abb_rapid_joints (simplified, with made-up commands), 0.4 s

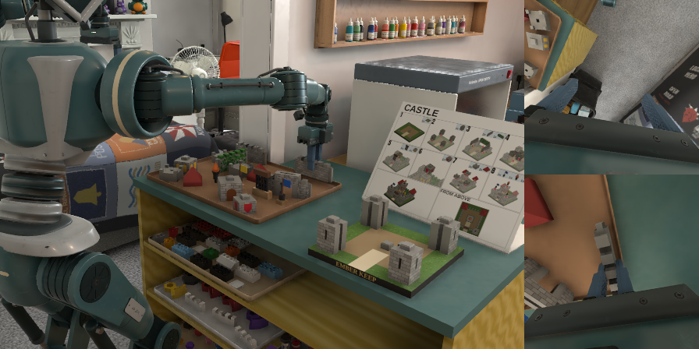R joints 91 50 -105 57 -82 78 -63, 559 -442 856, 0 0 -100, 93 -36 0, 16. L joints 127 42 -110 88 -64 97 -137, 478 233 1102, 0 0 -100, 0 100 0, 110. Torso joints 350. Base. Camera -820 -830 1322, 88 35 -33, 38 -93 2
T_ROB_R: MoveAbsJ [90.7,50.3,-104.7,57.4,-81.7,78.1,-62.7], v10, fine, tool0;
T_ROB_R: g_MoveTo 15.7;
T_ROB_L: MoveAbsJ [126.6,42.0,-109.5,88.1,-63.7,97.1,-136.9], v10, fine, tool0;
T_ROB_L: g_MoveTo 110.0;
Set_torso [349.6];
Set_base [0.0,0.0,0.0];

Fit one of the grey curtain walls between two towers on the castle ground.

T_ROB_R: MoveAbsJ [97.9,61.5,-104.3,67.6,-83.6,84.8,-53.4], v300, fine, tool0;
T_ROB_R: g_MoveTo 8.7;
Set_base [-0.2,-0.1,0.0];
